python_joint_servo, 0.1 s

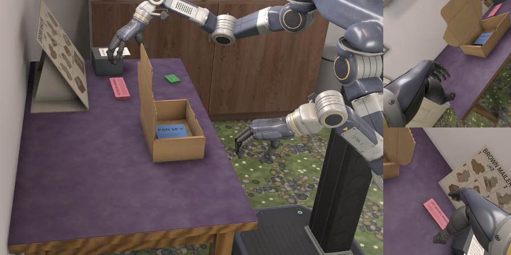R joints 43 68 -43 59 62 -80 -28, 638 -343 136, 0 1 -100, 89 45 0, 96, tips 15 -18 119, 21 111 122, 4 113 122, -13 113 119, -28 110 99. L joints 99 47 -61 119 79 -82 -22, 398 332 155, 24 -11 -97, -88 41 -26, 40, tips 15 -19 124, 21 -74 125, 4 -75 125, -13 -75 122, -27 -77 109. Torso joints 497. Base. Camera 834 1360 876, -22 -83 -51, -97 21 7
right.servo_j([0.751, 1.195, -0.757, 1.028, 1.083, -1.402, -0.482])
right.gripper.move(0.096)
right.move_thumb(0.015, -0.018, 0.119)
right.move_index(0.021, 0.111, 0.122)
right.move_middle(0.004, 0.113, 0.122)
right.move_ring(-0.013, 0.113, 0.119)
right.move_little(-0.028, 0.110, 0.099)
left.servo_j([1.725, 0.816, -1.069, 2.082, 1.376, -1.429, -0.379])
left.gripper.move(0.040)
left.move_thumb(0.015, -0.019, 0.124)
left.move_index(0.021, -0.074, 0.125)
left.move_middle(0.004, -0.075, 0.125)
left.move_ring(-0.013, -0.075, 0.122)
left.move_little(-0.027, -0.077, 0.109)
torso.move(0.497)
base.move(0.000, 0.000, 0.000)

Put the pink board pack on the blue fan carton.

right.servo_j([0.730, 1.191, -0.769, 1.006, 0.988, -1.331, -0.348])
right.move_index(0.021, 0.115, 0.120)
right.move_little(-0.028, 0.110, 0.098)
left.move_thumb(0.015, -0.020, 0.124)
